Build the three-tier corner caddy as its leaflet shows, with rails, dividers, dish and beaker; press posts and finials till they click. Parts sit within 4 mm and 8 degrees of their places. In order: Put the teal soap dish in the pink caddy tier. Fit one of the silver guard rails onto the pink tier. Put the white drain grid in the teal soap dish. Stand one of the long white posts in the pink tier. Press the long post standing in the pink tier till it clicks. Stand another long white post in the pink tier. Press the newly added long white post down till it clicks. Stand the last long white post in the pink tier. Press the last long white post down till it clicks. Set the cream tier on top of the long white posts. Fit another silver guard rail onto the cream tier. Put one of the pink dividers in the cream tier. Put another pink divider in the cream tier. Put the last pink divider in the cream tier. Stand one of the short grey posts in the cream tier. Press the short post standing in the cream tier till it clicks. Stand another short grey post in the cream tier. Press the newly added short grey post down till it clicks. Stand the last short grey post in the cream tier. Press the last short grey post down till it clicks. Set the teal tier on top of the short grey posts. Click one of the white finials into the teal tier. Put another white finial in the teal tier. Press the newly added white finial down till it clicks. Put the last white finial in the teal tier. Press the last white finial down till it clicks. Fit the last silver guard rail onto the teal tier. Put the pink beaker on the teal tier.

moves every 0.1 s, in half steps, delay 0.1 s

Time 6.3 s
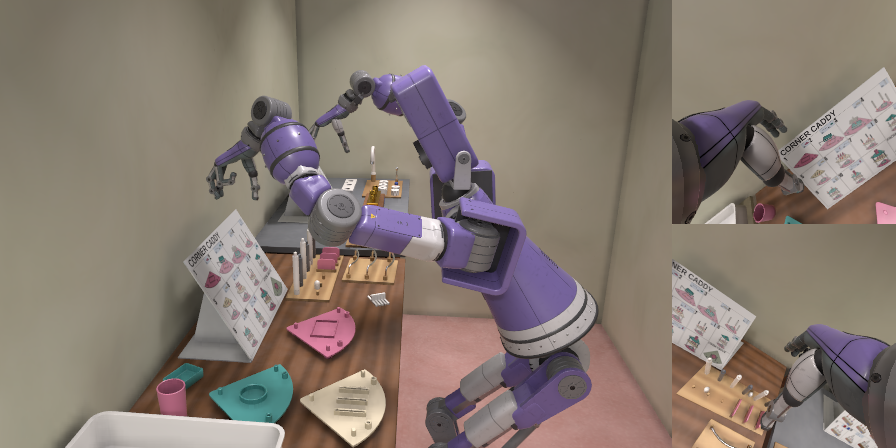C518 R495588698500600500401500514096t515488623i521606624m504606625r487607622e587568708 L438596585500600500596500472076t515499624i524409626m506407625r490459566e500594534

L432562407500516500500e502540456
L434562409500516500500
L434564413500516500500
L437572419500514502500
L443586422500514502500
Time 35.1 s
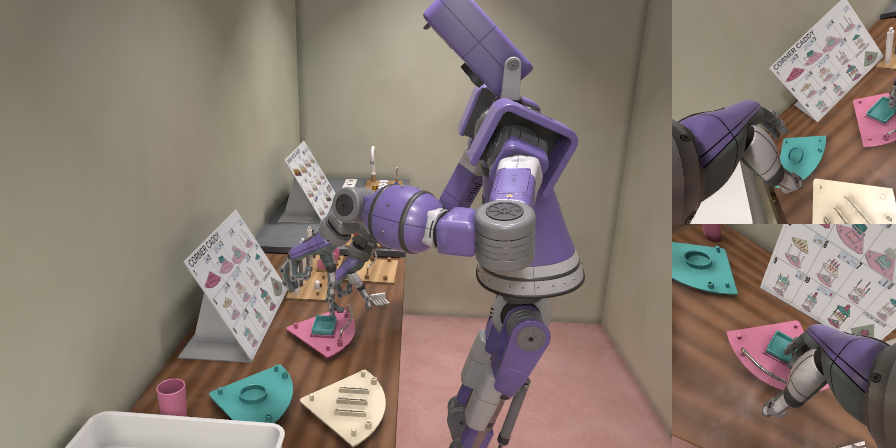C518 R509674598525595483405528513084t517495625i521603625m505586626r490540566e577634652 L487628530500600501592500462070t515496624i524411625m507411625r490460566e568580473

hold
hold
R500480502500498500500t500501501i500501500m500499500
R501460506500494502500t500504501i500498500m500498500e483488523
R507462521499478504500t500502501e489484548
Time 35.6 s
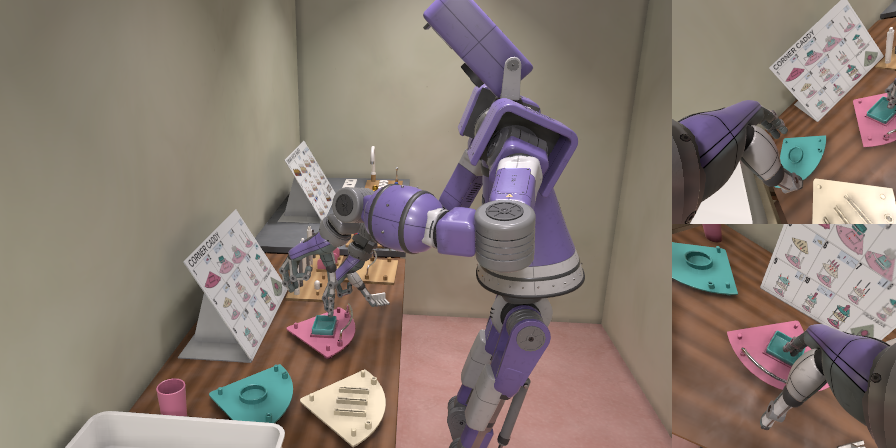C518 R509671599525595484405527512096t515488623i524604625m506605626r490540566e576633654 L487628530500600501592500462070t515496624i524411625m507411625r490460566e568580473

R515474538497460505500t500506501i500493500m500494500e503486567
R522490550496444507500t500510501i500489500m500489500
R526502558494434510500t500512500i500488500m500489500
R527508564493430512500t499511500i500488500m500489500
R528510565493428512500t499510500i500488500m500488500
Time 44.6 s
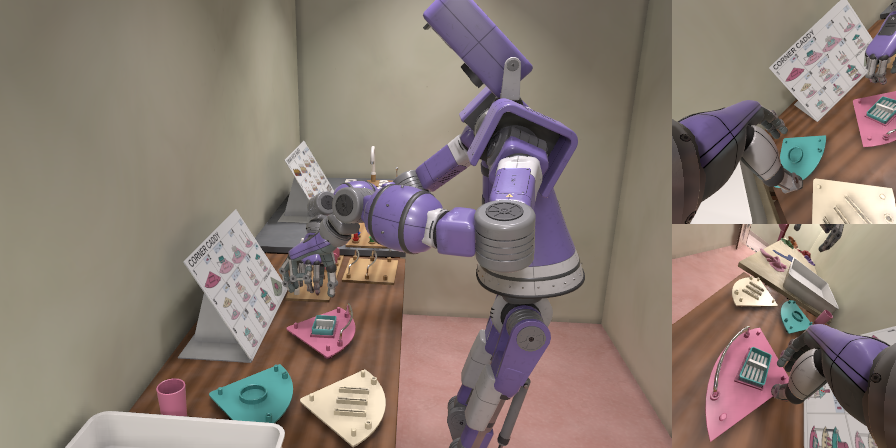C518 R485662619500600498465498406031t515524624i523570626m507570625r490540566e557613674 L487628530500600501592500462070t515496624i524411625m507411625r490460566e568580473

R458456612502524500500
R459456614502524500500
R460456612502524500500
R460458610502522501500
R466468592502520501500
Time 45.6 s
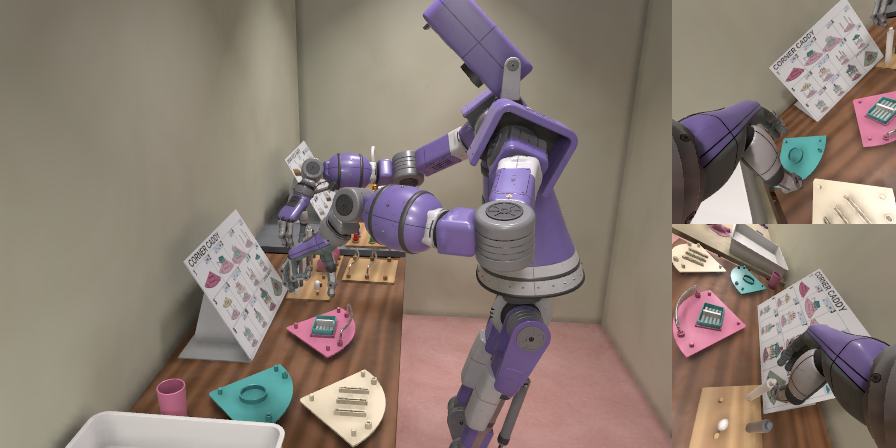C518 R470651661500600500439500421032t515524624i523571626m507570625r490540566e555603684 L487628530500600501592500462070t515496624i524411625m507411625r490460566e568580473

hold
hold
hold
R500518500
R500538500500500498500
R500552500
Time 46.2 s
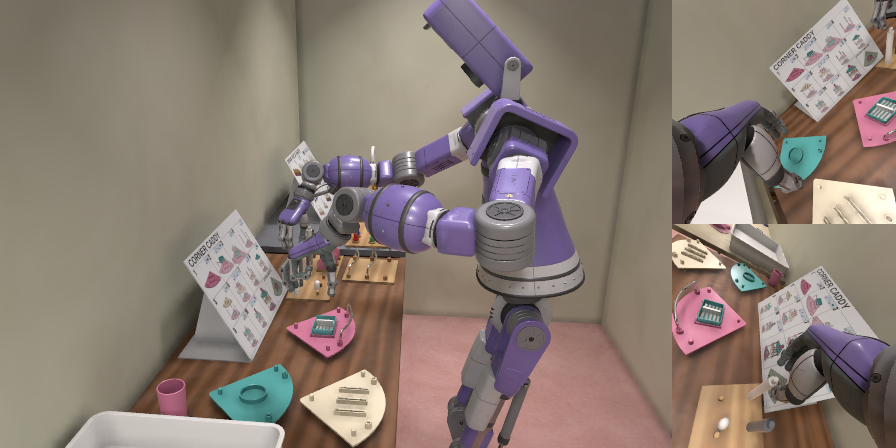C518 R470655661500600500439500421032t515524624i523571626m507570625r490540566e555604683 L487628530500600500592500462070t515496624i524411625m507411625r490460566e568580473

R500556500t500503500i500496500m499497500
R500548498t500505500i500494500m499495500
R500534500i500494500m500495500
R500516500t500504500i500493500m500495500
Rt500504500i500493500m500495500
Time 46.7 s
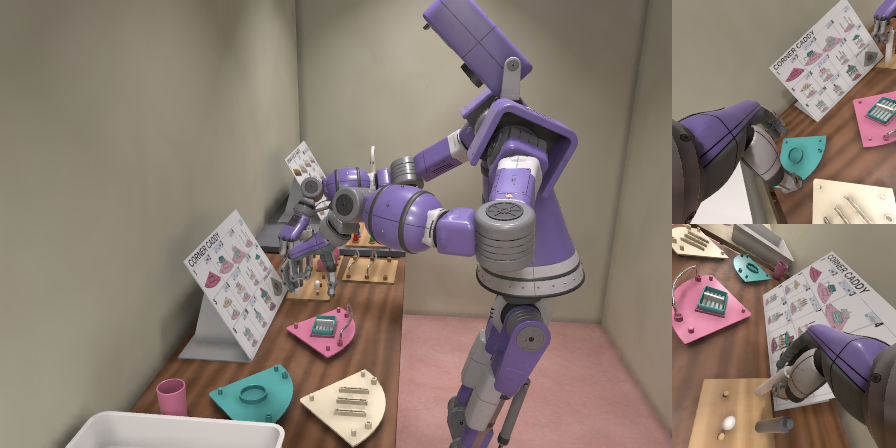C518 R470666661500600500439500421021t515528624i523564626m506565625r490540566e554606679 L487627530500600500592500462070t515496624i524411625m507411625r490460566e568580473

Rt500504500i500493499m500495500
Rt500504500i500493499m500495500
Rt500504500i500494500m500495500
Rt500499500i500499500m500494500
Rt500505499i500499499m500498499
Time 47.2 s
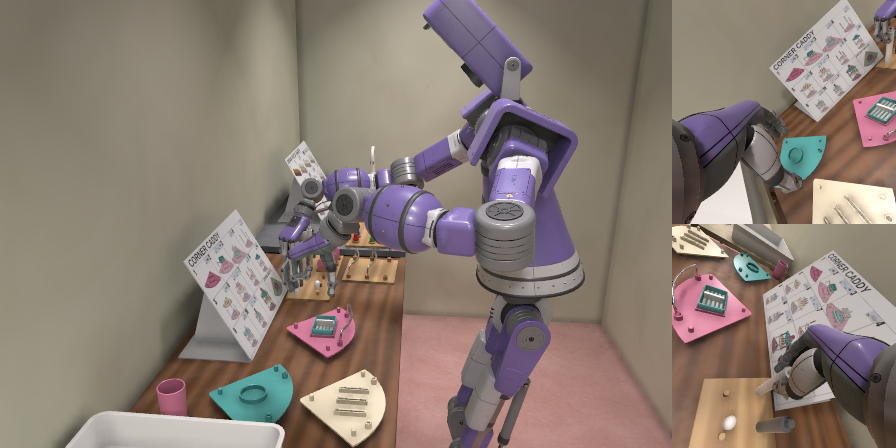C518 R470666661500600500439500421012t515531625i524556626m506559626r490540566e554606679 L487627530500600501592500462070t515496624i524411625m507411625r490460566e568580473

Rt501511497i499497498m500497498r500500498
R500498500t501513496r500500497
R500490500t501511497m500496498
R500480500i499495498m500494497r500500497
R500468500i499494498r500500497
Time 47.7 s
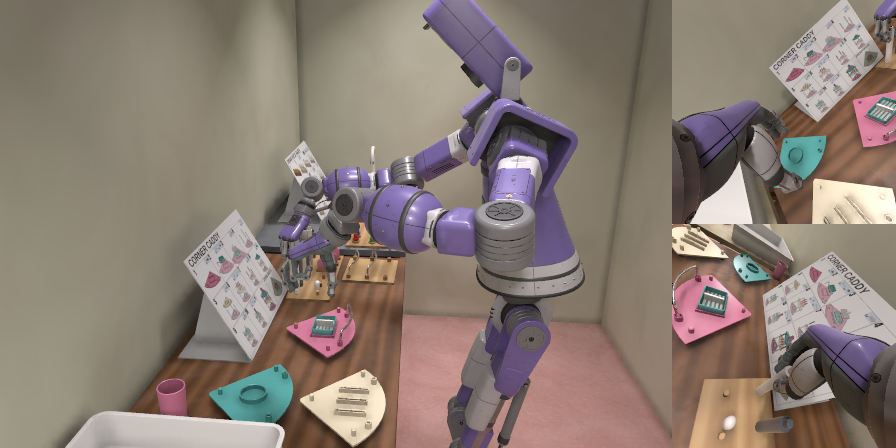C518 R470664661500600500439500421010t515533624i524557625m507559626r490540562e554606680 L487628530500600501592500462070t515496624i524411625m507411625r490460566e568580473

R501462496
R507466476r500500497
R512478456e511502510
R521486429
R525486406r500501498
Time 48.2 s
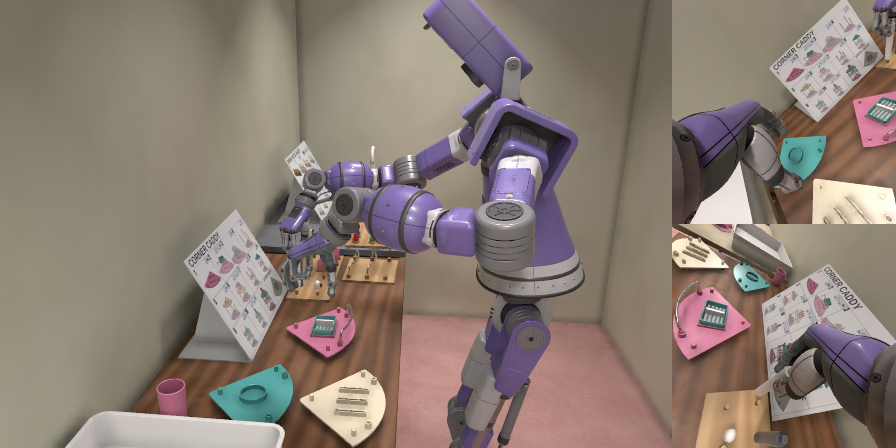C518 R472656651500600500439500421010t515533624i524556625m507559625r490540559e557606683 L487627530500600501592500462070t515496624i524411625m507411625r490460566e568580473

R532490392t501511497
R531488388t501513496i499494498m499493497
R533490386t501514496r500501499
R532488384498498500500t501515496i498493498m499492497
R534488383r500501499
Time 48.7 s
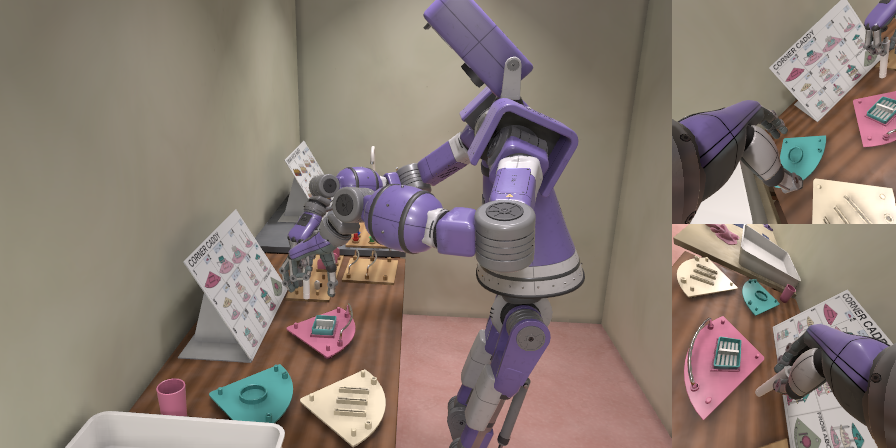C518 R480654624500600500439500421010t515533624i524556625m506559625r490542557e558611679 L487628530500600500592500462070t515496624i524411625m507411625r490460566e568580473

R533488387
R532488384
R531488388
R531488388
R530490399
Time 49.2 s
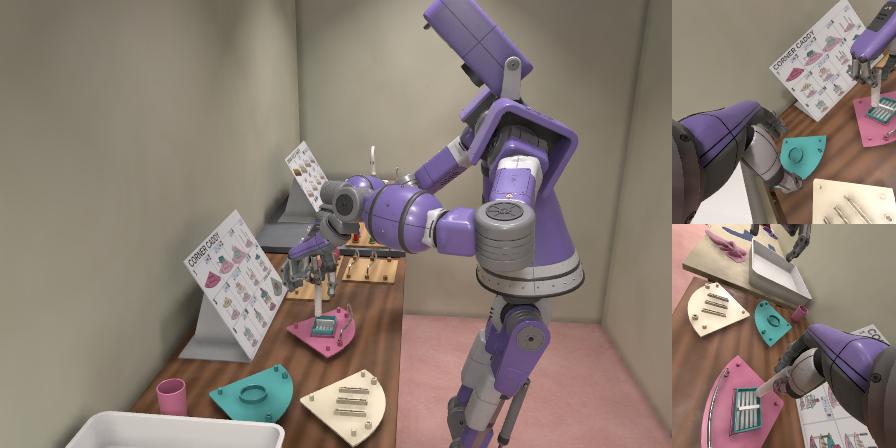C518 R490650589500600500439500421009t515533625i523556626m506559626r490543556e554617661 L487628530500600500592500462070t515496624i524411625m507411625r490460566e568580473

R525498414
R519508434
R512522462
R505532486
R501524496
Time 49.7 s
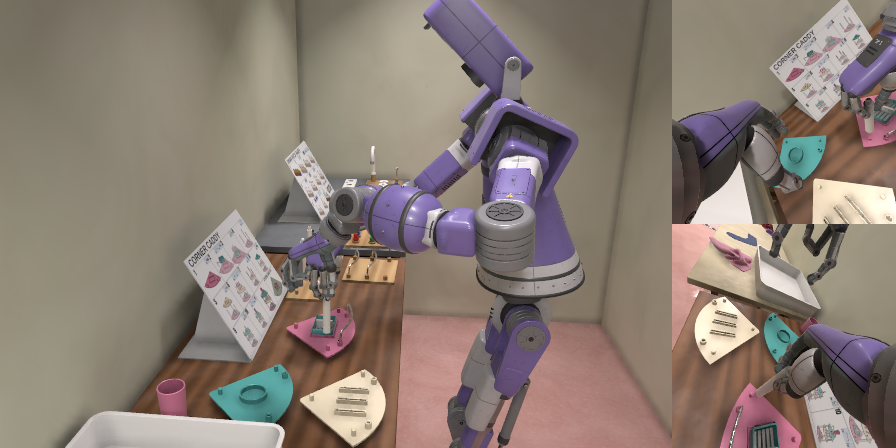C518 R495654574500600500439500421009t515533625i523556626m506559626r490543556e554619651 L487628530500600501592500462070t515496624i524411625m507411625r490460566e568580473

hold
hold
hold
hold
R498514500500500498500
R498528500499500496500
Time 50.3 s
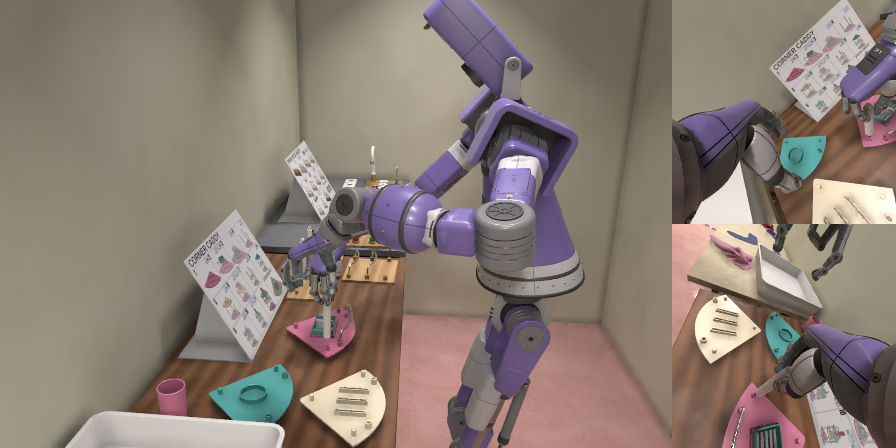C518 R494656574501600500439500421009t515533625i523556626m506559626r490543556e554619651 L487627530500600500592500462070t515496624i524411625m507411625r490460566e568580473

R500532500
R500526500
R500522500
R500518500t500514495
R500510500
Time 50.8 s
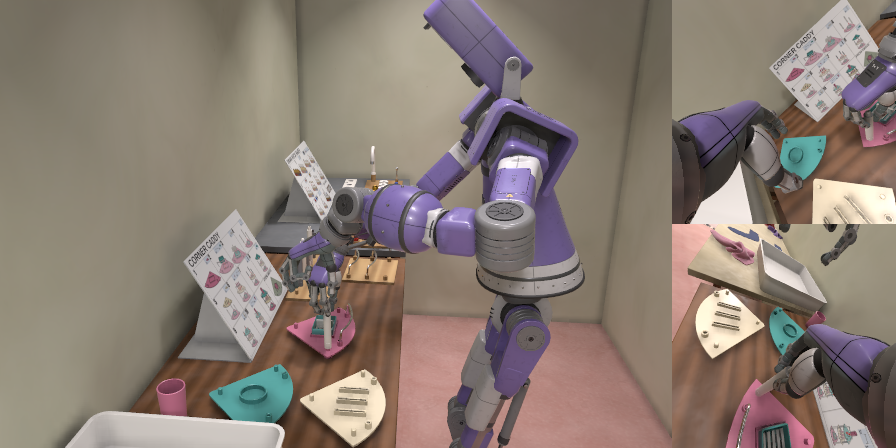C518 R494662574502600499439501421009t515533625i523556626m506559626r490543556e555621650 L487628530500600501592500462070t515496624i524411625m507411625r490460566e568580473

hold
hold
R500504500t500507498i499496499m500496498
R500508500t501500500i500501500m500499500
Rt500499500m500501500
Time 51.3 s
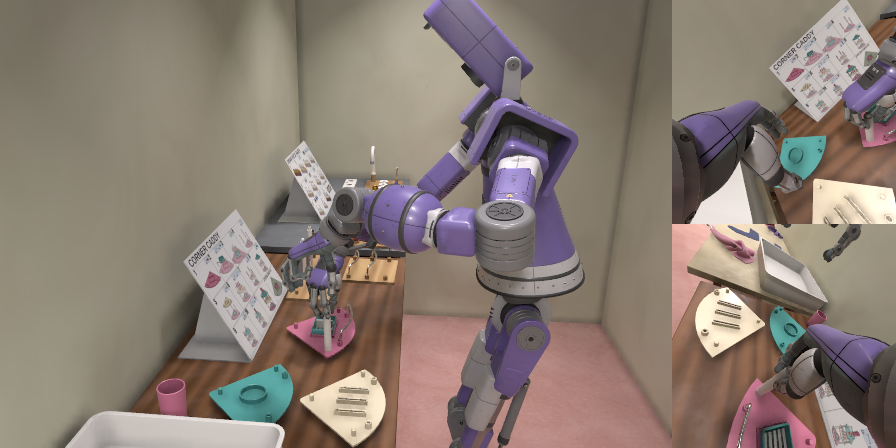C518 R494664574502600499439500421011t515532624i523556626m506559626r490543556e556621650 L487627530500600500592500462070t515496624i524411625m507411625r490460566e568580473

R502502500t500499500i500502500m500502500
R500484500t500498500i500502500m500503500
R500460500t500498500i500503500m500503500
R500444500t500492500i500511500m500508500r500499504
R498442499t500494500r500499505
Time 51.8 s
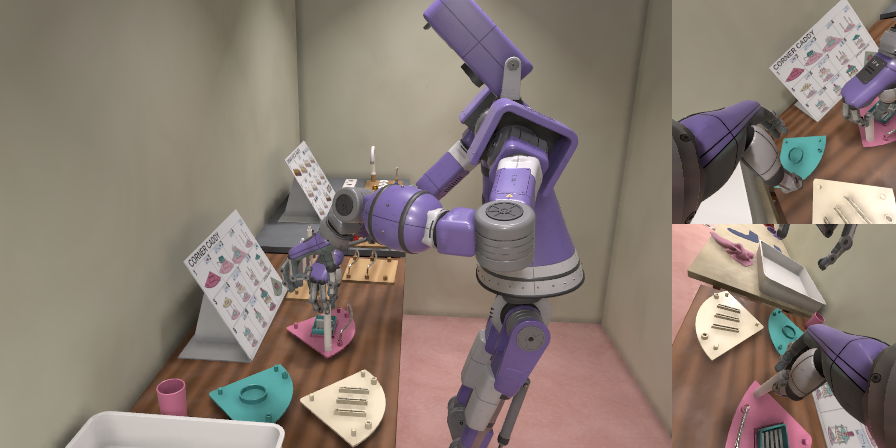C518 R494658574502600499439500421017t515530625i524560626m506563626r490543556e555620650 L487628530500600501592500462070t515496624i524411625m507411625r490460566e568580473

R489462488r500499506
R480484476r500499506
R482504477r500499505
R489516486
R494524493
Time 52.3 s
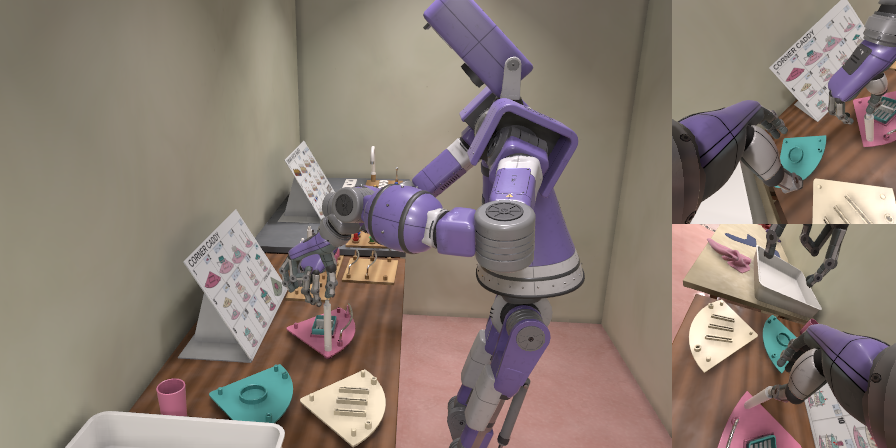C518 R491653570502600499439501421030t515524624i524569626m506569626r490541565e551617646 L487628530500600500592500462070t515496624i524411625m507411625r490460566e568580473

R500526500
R502528501
hold
hold
hold
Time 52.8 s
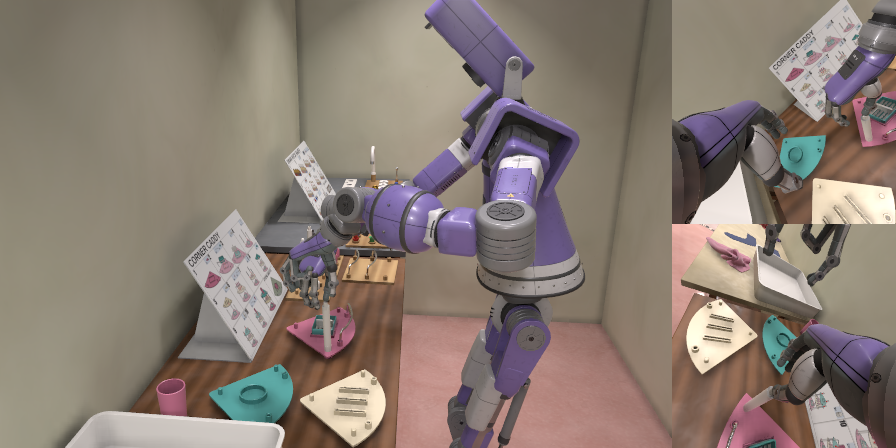C518 R490653569502600499439501421029t514525624i524569626m506569626r490540566e550616644 L488628530500600500592500462070t515496624i524411625m507411625r490460566e568580473

R501504504t502499501
R501482506
R497464513496502501500e493490522
R496458526496504501500t500499500i500501499m500501499
R494476553500506500500i500501500
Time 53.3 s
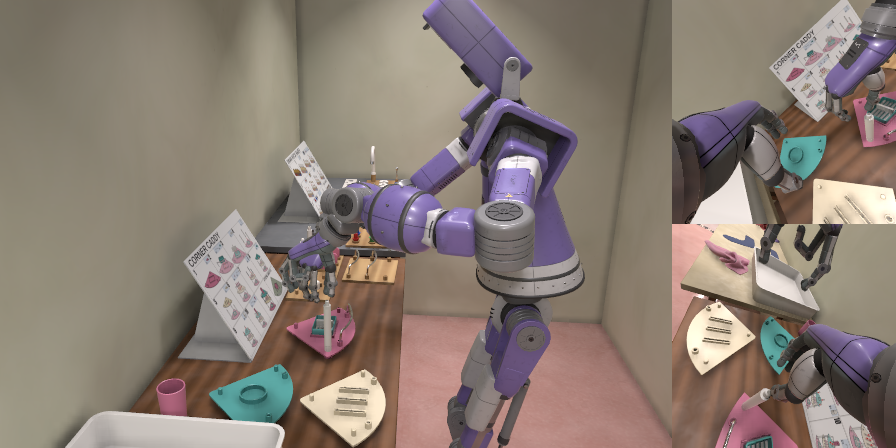C518 R490647572502600499438500422031t516524625i524569626m506569626r490540566e549615648 L487627530500600501592500462070t515496624i524411625m507411625r490460566e568580473

R491496574500508500500i500501500
R486504598500512500500m500501500
R485506612500514500500
R483506621502514500500
R483506619502514500500
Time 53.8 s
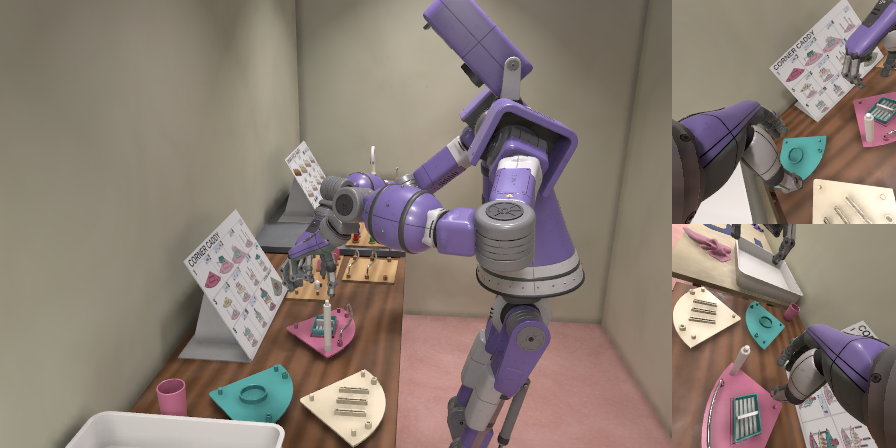C518 R486647599501600499430500429033t515523625i524570626m506570625r490540566e555615666 L487627530500600501592501462070t515496624i524411625m507411625r490460566e568580473

R483506621500516500500
R483506621500516500500
R483506619502516500500
R483506621502516500500
R485508619500514500500
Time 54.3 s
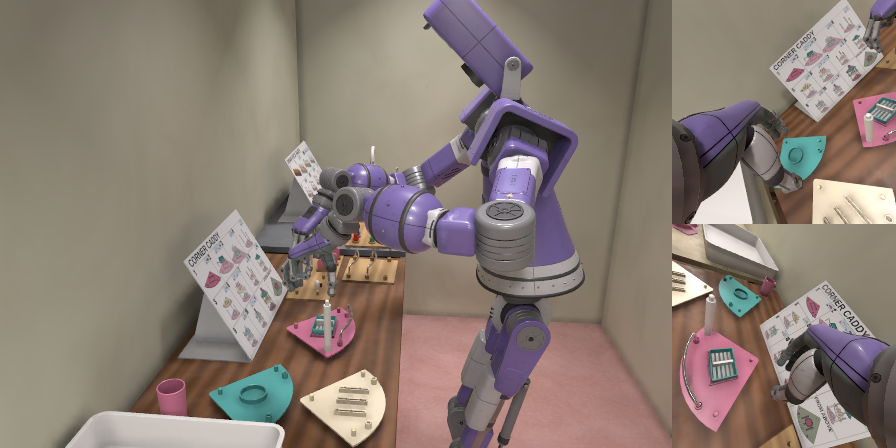C518 R482648629501600499421500439033t515523625i524570626m506570625r490540566e562613680 L487627530500600501592500462070t515496624i524411625m507411625r490460566e568580473

R483508621500514500500
R483506619502514500500
R483506621502516501500
R483504619500516502500
R484506617500514500500
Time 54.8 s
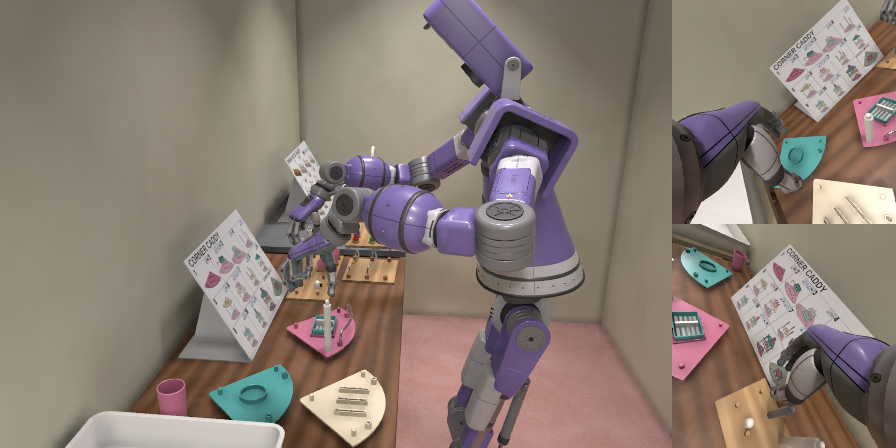C518 R477650662500600500413500451033t515523625i524570626m506570625r490540566e568608691 L487627530500600501592500462070t515496624i524411625m507411625r490460566e568580473

R483504613502514500500
R485506604502514500500
R490504578502510500500
R495502548502506501500
R497500523
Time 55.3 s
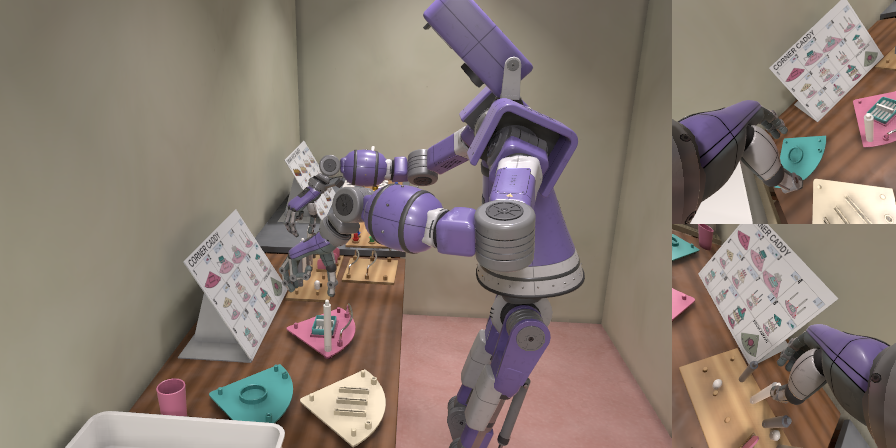C518 R474651689501600500408501461033t515523625i524570626m506570625r490540566e568604695 L487627530500600500592500462070t515496624i524411625m507411625r490460566e568580473

R497500507500502500500
hold
R500502498
hold
hold
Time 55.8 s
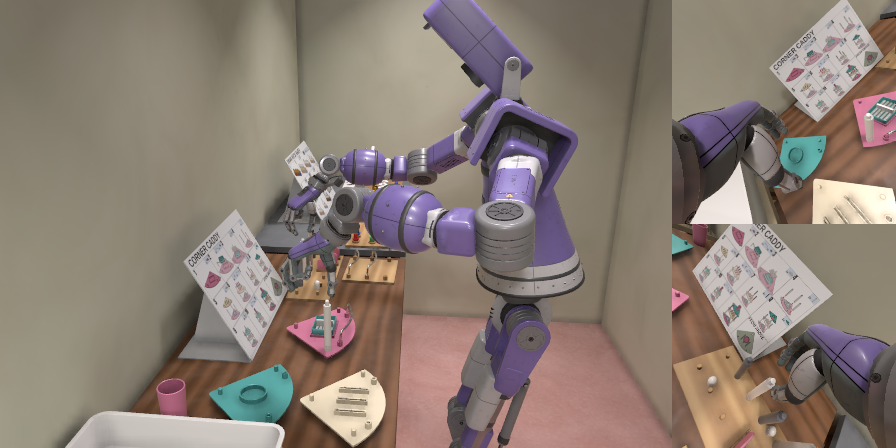C518 R473651691500600500407500462033t515523625i524570626m506570625r490540566e568603695 L487627530500600501592500462070t515496624i524411625m507411625r490460566e568580473

hold
R502518500
R502538500
R501554498
R500558498500500502500t500504500i500497500m500498500
R501550498t500506500i500494500m500496500
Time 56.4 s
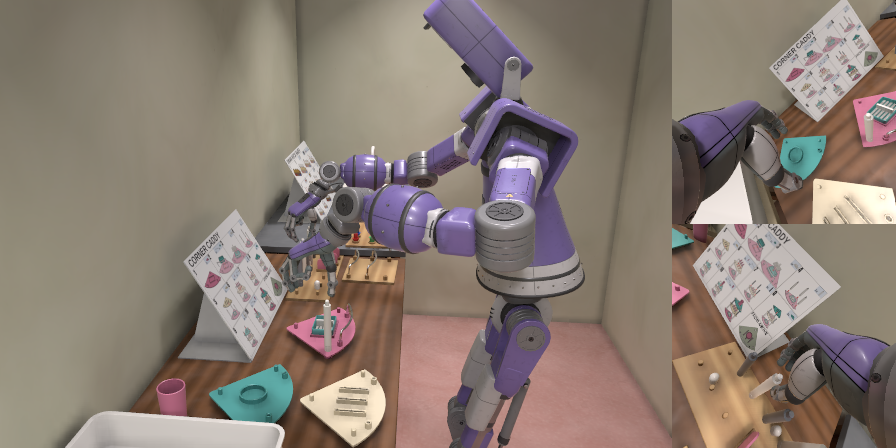C518 R473660690500600500407500462033t515523625i524570626m506570625r490540566e567606692 L487628530500600501592500462070t515496624i524411625m507411625r490460566e568580473

R502534500m500496500
R500516500t499505500i500494500m500496500
Rt499505500i500494500m500496500
Ri500494500m500496500
Rt500505500i500494500m500496500
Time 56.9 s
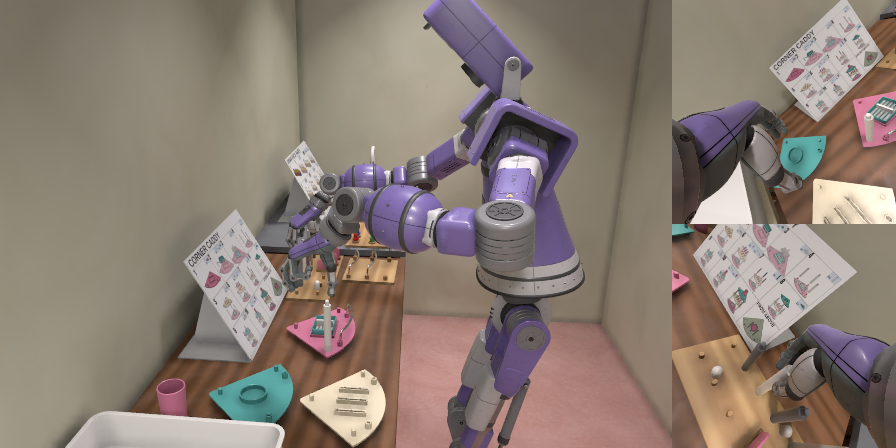C518 R474666690500600500407500462019t515530625i524562626m506565625r490540566e567608691 L487627530500600501592500462070t515496624i524411625m507411625r490460566e568580473

Rt500505500i500494500m500496501
Rt500500499i500498499m500496500
Rt500500499m500498500
Rt501508498i499496499m500498499
R500498500t502514496i499494498m500497498r500500497
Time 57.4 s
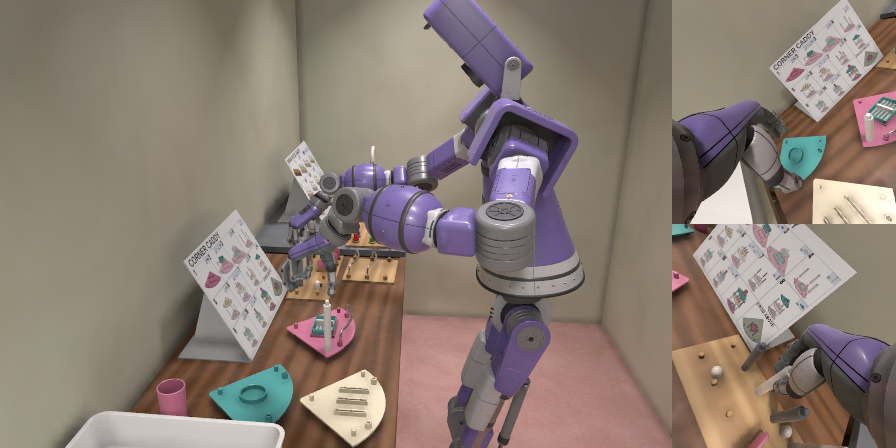C518 R474666690500600500407500462013t514531625i524558625m506560626r490540566e567608691 L487628530500600500592500462070t515496624i524411625m507411625r490460566e568580473

R500490500
R500480500t501512497i499493498m500496498
R500464500t501511497m500495498r500500497
R500448500t501510497
R500422500r500500497
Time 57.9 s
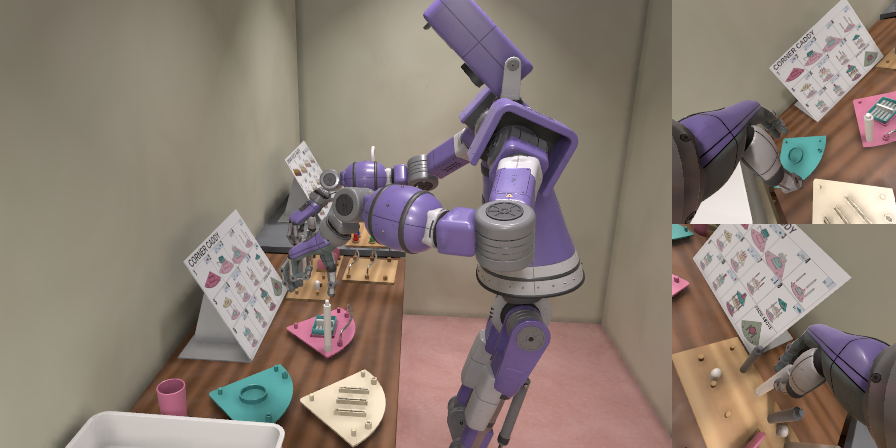C518 R474662690500600500407500462010t515534624i524557626m506561625r490541562e568607692 L487628530500600501592500462070t515496624i524411625m507411625r490460566e568580473

R500400498e502464528
R498394484t501511497r500501497e498462525
R500400465t502513496i498493497m500494497
R501436432t502514496i498492497r500501498
R499472406t502515495m500493497r500501498
